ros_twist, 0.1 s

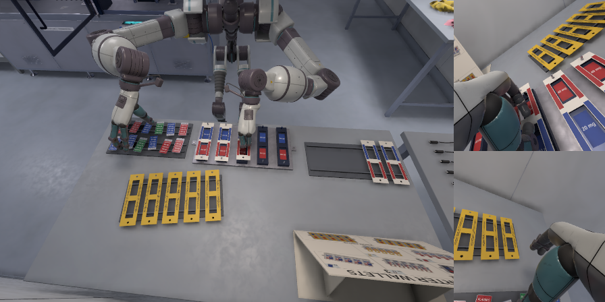R 851 -348 160, 0 0 -100, 87 -50 0, 119, tips 21 -14 152, 30 130 154, 6 130 155. L 802 60 46, 1 2 -100, -100 5 -1, 2, tips 24 -40 133, 27 -72 136, 9 -54 87. Base. Camera 1346 14 761, -57 -3 -82, -2 100 -3

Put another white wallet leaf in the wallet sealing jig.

right_twist: {linear: {x: 0.000, y: 0.000, z: 0.000}, angular: {x: 0.00, y: 0.00, z: 0.00}}
right_gripper: {position: 0.119}
right_thumb: {thumb_x: 0.000, thumb_y: 0.000, thumb_z: 0.000}
right_index: {index_x: 0.000, index_y: 0.000, index_z: 0.000}
right_middle: {middle_x: 0.000, middle_y: 0.000, middle_z: 0.000}
left_twist: {linear: {x: 0.003, y: -0.003, z: -0.020}, angular: {x: 0.00, y: -0.01, z: 0.07}}
left_gripper: {position: 0.001}
left_thumb: {thumb_x: 0.000, thumb_y: 0.000, thumb_z: 0.000}
left_index: {index_x: 0.000, index_y: 0.000, index_z: 0.000}
left_middle: {middle_x: 0.000, middle_y: 0.000, middle_z: 0.000}
cmd_vel: {linear: {x: 0.000, y: 0.000}, angular: {z: 0.00}}
